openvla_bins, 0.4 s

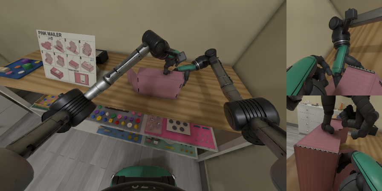R 188 -66 563, -33 87 37, -92 -38 7, 58, tips 15 11 124, 23 87 125, 6 82 125, -9 40 66, -21 39 59. L 152 -132 497, 17 52 84, -73 64 -25, 29, tips 16 -16 107, 16 -77 108, 7 -44 74, -10 -41 66, -21 -39 59. Base. Head 0 41. Camera 439, 0 -66 -75

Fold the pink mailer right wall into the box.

128 138 115 98 134 97 130 128 132 128 128 127 128 128 123 128 128 128 128 128 128 128 128 128 128 128 128 128 85 128 127 128 128 128 128 128 128 128 128 128 128 128 128 128 128 128 128 128 128
